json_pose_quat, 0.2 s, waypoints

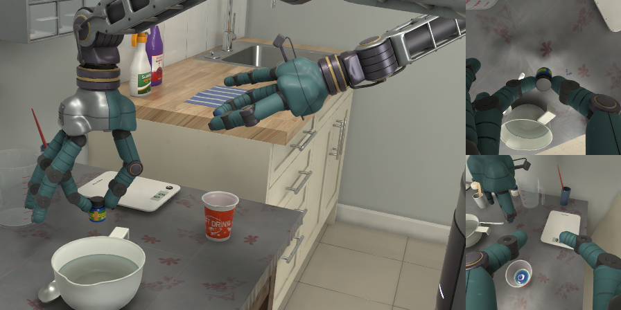R 671 -350 258, 86 25 -44, 28 -96 0, 61, tips 0 -46 232, 37 164 206, 0 44 235, -37 165 206. L 855 -129 106, -2 6 -100, -67 -74 -3, 23, tips 0 27 231, 37 -125 232, 0 -24 234, -37 -125 232. Camera 225 861 641, 31 -89 -34, -93 -35 7
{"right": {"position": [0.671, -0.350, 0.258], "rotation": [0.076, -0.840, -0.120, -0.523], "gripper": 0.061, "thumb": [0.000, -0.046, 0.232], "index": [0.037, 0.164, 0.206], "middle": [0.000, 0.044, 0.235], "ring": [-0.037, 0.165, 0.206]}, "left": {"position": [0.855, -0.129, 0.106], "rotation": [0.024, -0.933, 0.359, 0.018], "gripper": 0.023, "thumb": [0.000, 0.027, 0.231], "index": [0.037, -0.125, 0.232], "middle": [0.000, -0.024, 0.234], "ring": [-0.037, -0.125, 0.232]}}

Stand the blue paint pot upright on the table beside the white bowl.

{"right": {"position": [0.670, -0.370, 0.267], "rotation": [0.071, -0.854, -0.124, -0.500], "gripper": 0.062, "middle": [0.000, 0.044, 0.234], "ring": [-0.037, 0.164, 0.206]}, "left": {"position": [0.857, -0.130, 0.072], "rotation": [0.024, -0.932, 0.361, 0.009], "gripper": 0.008, "thumb": [0.000, 0.002, 0.220], "middle": [0.000, 0.015, 0.215]}}
